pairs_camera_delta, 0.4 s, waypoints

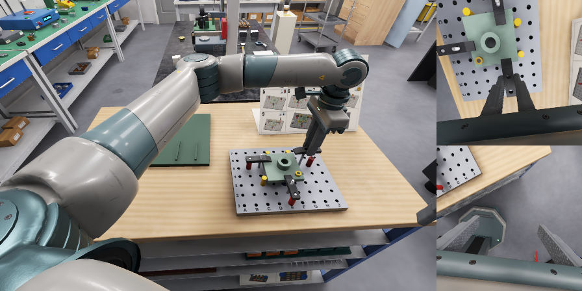R 428 152 331, 0 71 71, 86 36 -36, 128. L 290 9 636, 0 71 71, -5 -71 71, 22. Base. Head 31 45. Camera 566, 0 -71 -71

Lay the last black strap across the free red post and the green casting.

R: rotation rx=+0.0 ry=+0.1 rz=-0.1 | L: position x=+0 y=+8 z=+8 rotation rx=+0.0 ry=+0.1 rz=+0.1 grip=-22 | base forward=+0 left=+0 turn_left=+0.0
